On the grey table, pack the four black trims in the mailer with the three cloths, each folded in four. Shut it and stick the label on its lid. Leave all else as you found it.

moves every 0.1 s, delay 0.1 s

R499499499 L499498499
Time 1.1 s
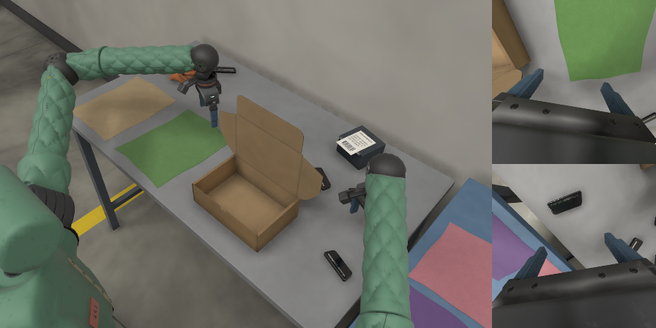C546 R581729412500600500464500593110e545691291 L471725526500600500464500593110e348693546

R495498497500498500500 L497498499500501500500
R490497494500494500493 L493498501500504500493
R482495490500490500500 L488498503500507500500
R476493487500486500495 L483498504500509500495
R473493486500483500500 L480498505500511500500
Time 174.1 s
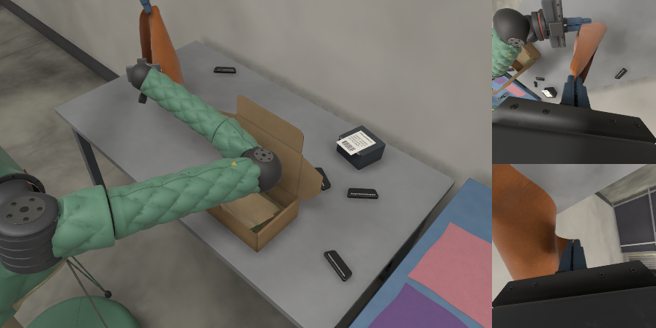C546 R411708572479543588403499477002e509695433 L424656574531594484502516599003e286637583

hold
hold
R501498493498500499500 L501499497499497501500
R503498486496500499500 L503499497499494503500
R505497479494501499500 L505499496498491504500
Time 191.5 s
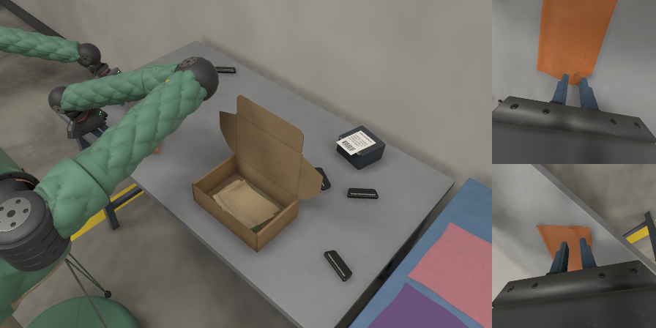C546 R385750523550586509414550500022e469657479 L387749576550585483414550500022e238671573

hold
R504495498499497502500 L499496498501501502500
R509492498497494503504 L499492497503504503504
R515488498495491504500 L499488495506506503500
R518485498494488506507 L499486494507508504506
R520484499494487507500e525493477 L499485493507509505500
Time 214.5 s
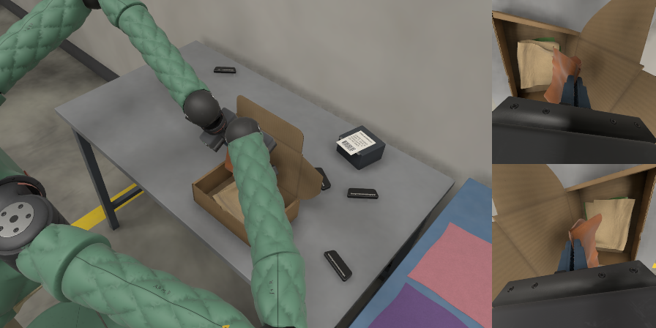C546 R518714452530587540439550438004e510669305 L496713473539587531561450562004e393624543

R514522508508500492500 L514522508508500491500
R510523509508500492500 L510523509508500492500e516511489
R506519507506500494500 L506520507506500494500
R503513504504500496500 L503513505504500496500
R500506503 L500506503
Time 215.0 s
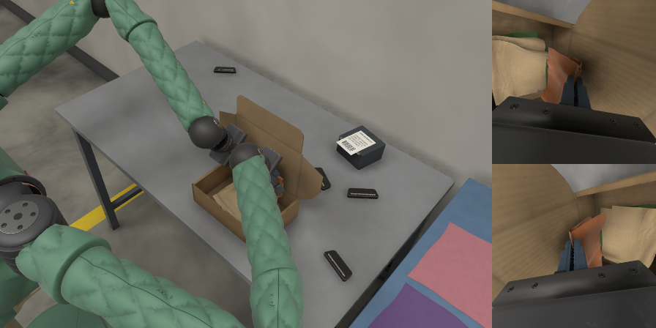C546 R524725456539577550446563445004e509673303 L503725477549577540554436555004e398628539

L498500501501500499500
L498498500
hold
hold
hold
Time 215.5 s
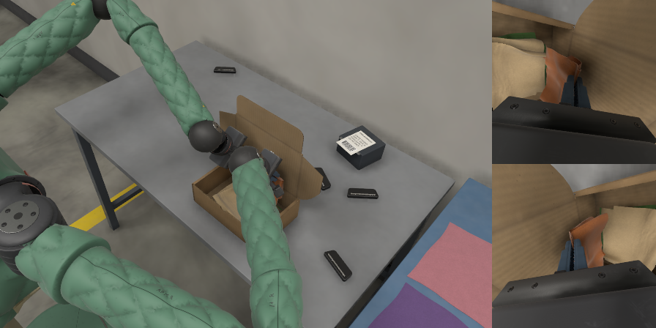C546 R524726456540577550446564445004e509674303 L503726477550576541554436554004e399628539

L498498500
R497498502 L497498501
hold
hold
hold
hold
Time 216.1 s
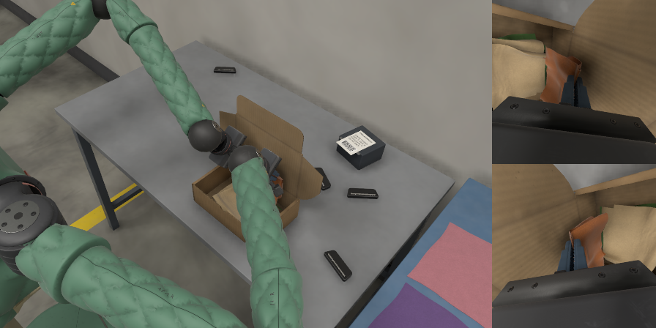C546 R523725457540577550446564445004e509674304 L502726477550576541554436554004e398628539

hold
R499501500 L499502501
R500505501501500499500 L500506501
R500510501 L500510501501500499500
R499512500501500499500e502502503 L499511500
R495509497499500501500e502499502 L495509497498500501500
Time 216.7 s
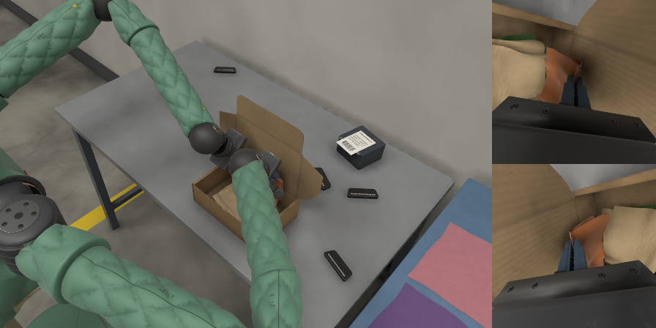C546 R524729457540576551447565446004e509674304 L503729477550576541553435554004e400631539

R491504493497500504500 L491505493496500503500
R488502490495500504500 L488502491496500504500
R487501488495500504500 L487501488496500505500e502505500
R487502487495500505500 L487501487495500505500e502505500
R487504488495500505500 L487503487495500505500
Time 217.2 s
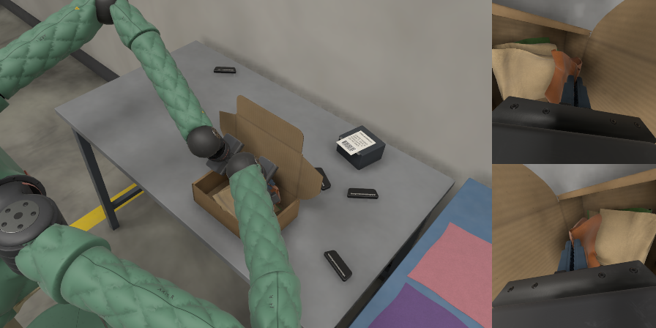C546 R519732452535582546443557442004e508674302 L498732473545582536558443558004e399633540

R487506489495500505500 L487507489495500505500
R488508490495500505500 L488509490495500504500
R489509490495500504500 L489510491495500504500
R490510491496500504500 L490510491496500504500
R490511491496500504500 L490510491496500504500
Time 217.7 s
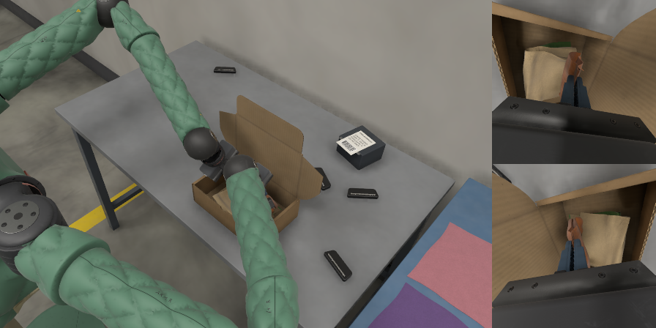C546 R513737446528588538438547437004e507674300 L492737467538588528562454563004e400638542

R490511491496500504500 L490511491496500504500
R490511491496500504500 L490512492496500504500e506513498
R491511492497500503500 L491511492496500503500
R492511493498500502500 L491511492497500502500
R492511494498500501500 L491511493
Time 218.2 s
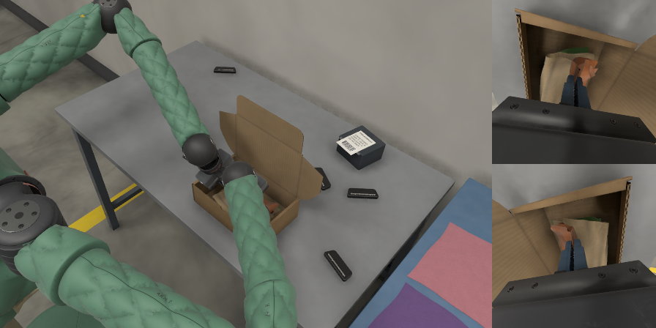C546 R509744441521592532435538434004e507676299 L488744462532592521565462566004e401643543

R493509495 L493509495499501501500
R495506496 L495506496
R497502498500500501500 L497502498500500501500
hold
hold
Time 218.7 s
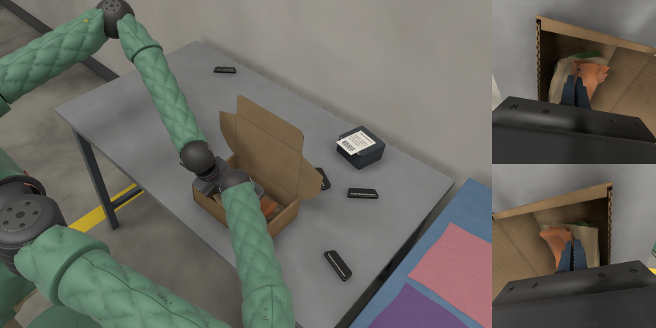C546 R507749439520593531435536434004e506676299 L485748460530593520566464566004e402645543

hold
R498498500500500499522 L498499500500500499522
hold
L499498500500500500500
L499498500
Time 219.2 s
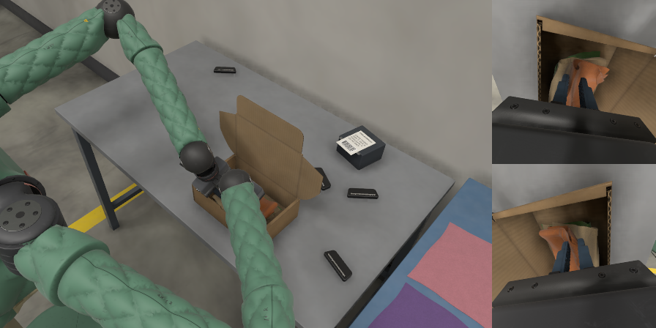C546 R506748439521593531435537434026e506676299 L485748460530593521565464566026e402645543

hold
hold
hold
R496493498498500502500 L496493497499500501500
R494486495497500503500 L494486495497500503500
R493478494495500504500 L493478494495500505500
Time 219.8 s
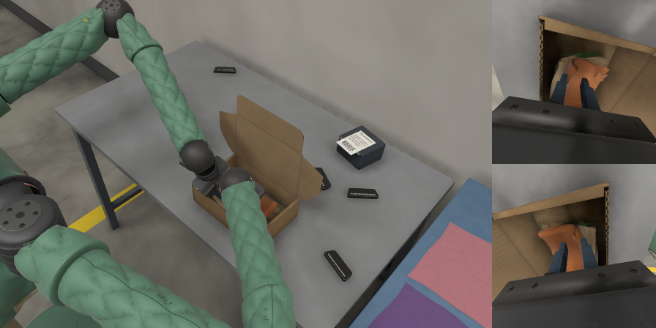C546 R506746438518594529434533433026e506676298 L484746459528594519566467567026e401645543

R493472495493500506503 L493473496494500507503
R497470497490501508500e509490514 L494471501492500509500e492498508
R503471499488501509504e511488519 L495471506491499511504
R508472500488500509500 L495472511491499511500
R509474500489500508500 L495475514492500510500
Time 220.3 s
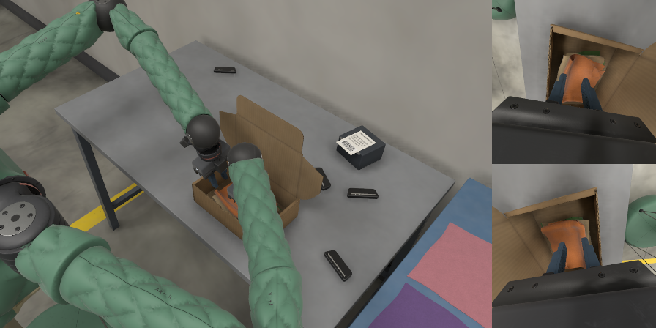C546 R506732437504599511430511429030e510671305 L482731460511599505570489571030e395643549

R509479501492500506500 L497480512494500508500
R507487501495500504500 L497487509496500505500
R503493500497500502500 L498492504498500502500
L498497501499500501500
R498498500
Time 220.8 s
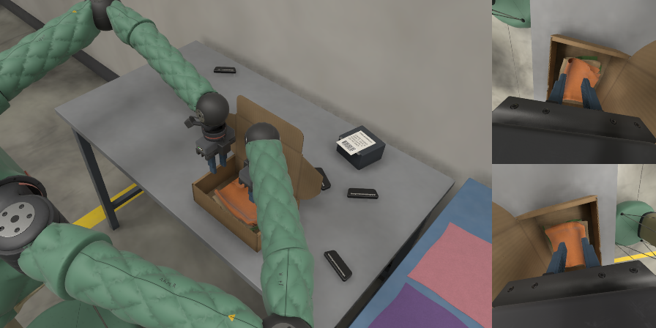C546 R510726437497600502430499429030e512669310 L481725464502600497570500571030e391644553

hold
hold
hold
R502498497500501500503 L492497507501499500503e498499502
R506497494500501500505 L485496515501499500505e489499510
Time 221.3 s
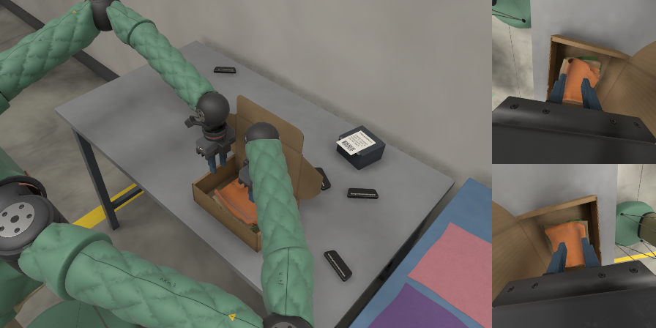C546 R510726437497600502429499429030e512669310 L480725466502600498570500572032e390643554

R510496490500501499500 L477494523500499500500e480500517
R514496487500502499504 L471493530500498500503e473500521
R515496487499502499500 L470492533501498501500e471499521
R516496487499502499503 L471494533501498501503e470499520
R517497486 L472495534501498501500e469499519
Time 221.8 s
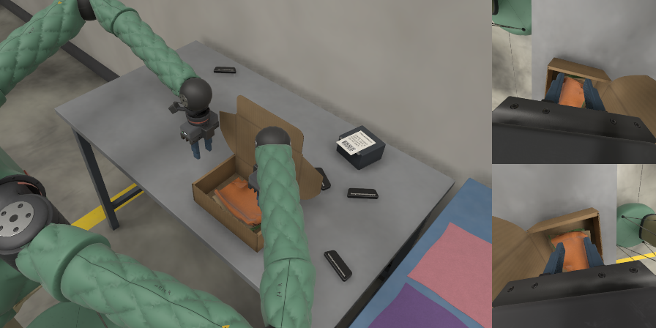C546 R518724430498600501427500431040e509669304 L466723482502600499567500574041e373641565

R517497486499502499504 L472495535501497501503e468502519
R516497487499502499500 L473495536501497501500e468503518
R516497487500502499500 L473496537501497501500e467503517
R517498487500502499500 L475497537500496500500e466503516
R518499487499503499504 L478498538499495499504e464505516
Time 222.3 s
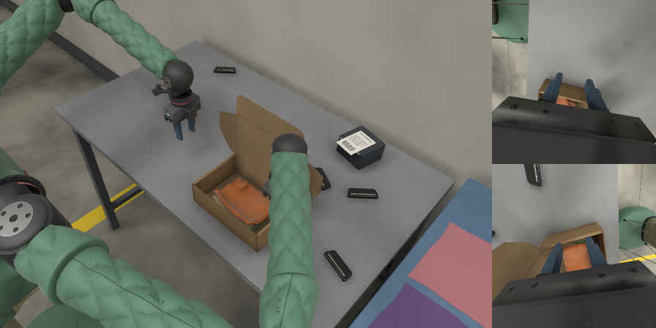C546 R528724423499600501425500434044e506670298 L452721502501600500563500578044e352640576

R518499487499503499500 L482499540499495498500e466508514
R518500487500503500500 L486501543499494498500e467510513
R516500488500503500500 L491500542499494498500e473510510
R517501488500503500503 L495500543499494498503e475510509
R516501490500502500500 L497501543499494498500e480511507
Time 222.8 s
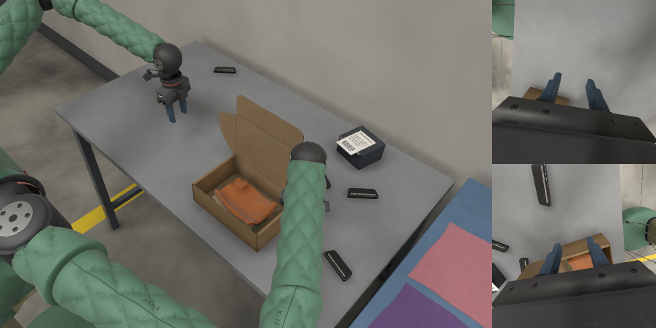C546 R539725416500600500421500438051e503671294 L446722525505600498554499584051e332643583

R515501491500502499500 L499501543499494497500e482511506
R514501491500502499500 L502500544499494497500e485510505
R514501490500503500500 L503500544499494498503e489510504
R514501491500503500500 L504501543499495498500e493510503
R513502493500502500504 L505502543500495498500e495510503
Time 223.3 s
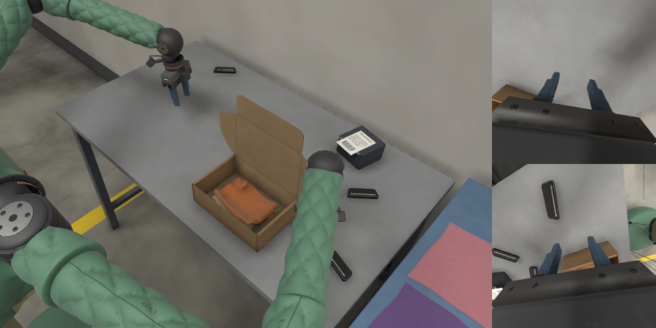C546 R547726411500600500418500442051e502672292 L447723549509599496544500590054e322648586

R512502493500502499500 L506502544500494498500e499509502
R511502493500502499505 L506502542499495497503e499510502
R511502493500502500500 L507501542499495497500e501512502
R510502494500503500500 L507501543499494497500e505510501
R509503495500503500500 L508502543499494498500e507508500
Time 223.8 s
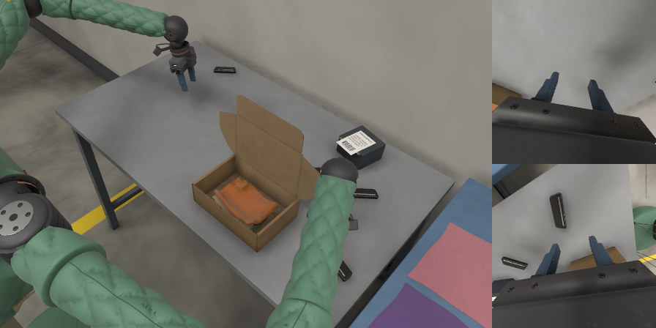C546 R554728408500600500416500445056e501672292 L451724571514599495536500593057e319651587

R509504495500502500500 L508503544500494498500
R508503496500502499500 L508503543500494497500
R507503497500502499500 L508504543500495497500
R507504497500502500500 L508505543500495498500e517512500
R507506497500502500500 L509507542500496498500e520511499
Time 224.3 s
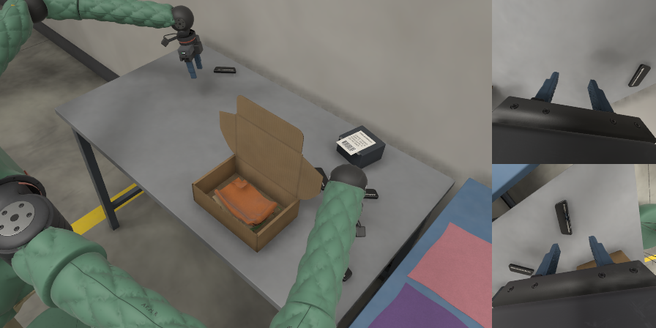C546 R560732405500600500414500449056e502672292 L457727597518598495525500597057e321657587

R506507497 L510508541500496498500e522511498
R506507497500501500500 L510511540500496498500e525515498
R506507497500502500500 L511510541501495498500e527515497
R505508498 L512511541501495498500e529514495
R504508498500501500500 L513512538500496498500
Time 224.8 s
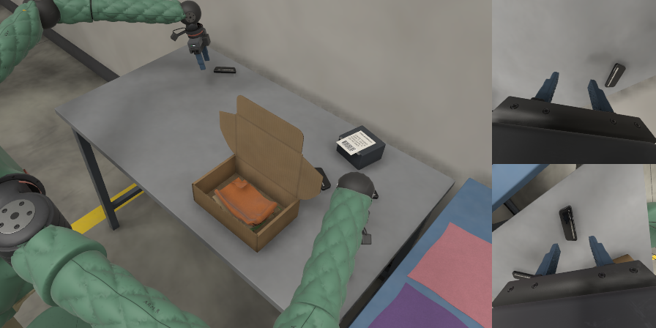C546 R564737404500600500412500452056e502673292 L464734621521598497517500599057e330662586

R504508499500502500500 L513512538500496498500
R503509499 L513513539500496498500
R503510499500502499500 L514514538501496498500
R503510499 L515515537501496498500e549520485
R502510500500501500500 L516514536500496498500
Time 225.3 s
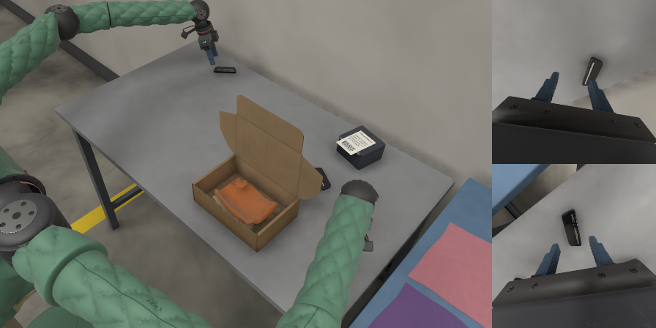C546 R566743403500600500411500454056e503674293 L472742642525597498509500600057e347671582

R500508500500501500500 L513510529501496499500
R499505500 L509508520501497499500
R499500500 L503503510
hold
R498497500
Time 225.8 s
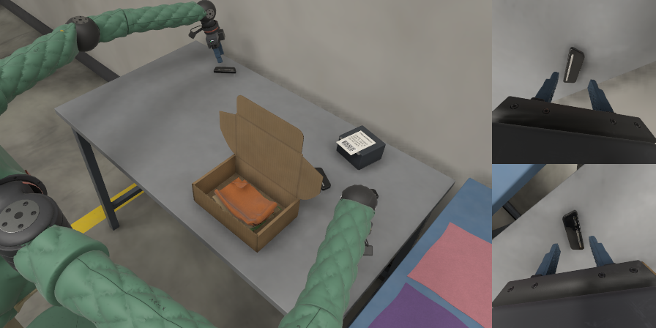C546 R567747404500600500411500455056e503674294 L476746652526597499505500600057e359677578

hold
R499500500 L500499498
R499504500 L501503498
R499509500 L502509498
R499515500 L503515498500501500500
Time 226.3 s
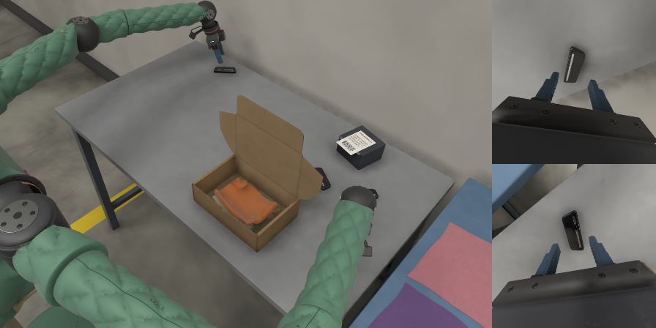C546 R567749404500600500411500455056e503675294 L477748651526597499505500600057e361678577

R498519500 L504519498
R498520499 L504521497500501500500
R499520499 L504520497
R499516500 L502516497500501500500
R498511500 L500511497
